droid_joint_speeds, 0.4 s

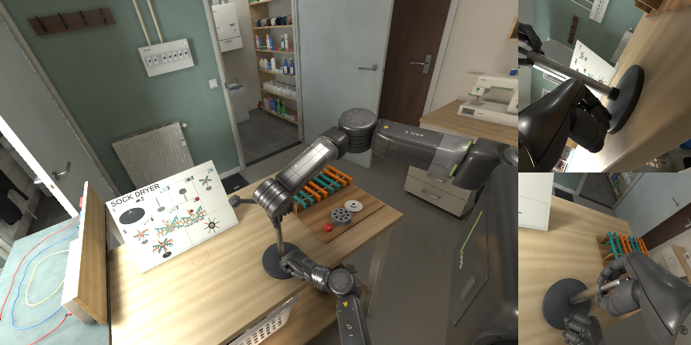R joints 97 10 -103 86 72 -106 135, 495 -66 201, 0 0 -100, 47 -88 0, 14, tips 15 32 124, 24 62 125, 6 61 124, -10 43 56, -22 42 51. L joints 14 6 -58 95 -51 -59 44, 458 -30 22, 63 22 -74, -75 41 -52, 0, tips 21 -44 80, 17 -47 124, 6 -43 75, -10 -40 66, -22 -38 60. Torso joints 385. Base. Camera 168 351 758, 55 -62 -56, -81 -57 -15

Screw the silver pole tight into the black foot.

[0.12, 0.52, -0.11, 0.72, -0.53, 0.92, -1.29, 0.81, -0.007, -0.039, 0.011, 0.004, 0.025, 0.006, -0.003, 0.017, 0.005, 0.000, 0.000, 0.000, 0.000, 0.000, 0.000, 0.00, 0.00, 0.00, 0.00, 0.00, 0.00, 0.00, 1.00, 0.000, 0.000, 0.000, -0.002, -0.004, 0.000, 0.000, 0.000, 0.000, 0.000, 0.000, 0.000, 0.000, 0.000, 0.000, 0.000, 0.000, 0.000, 0.000]
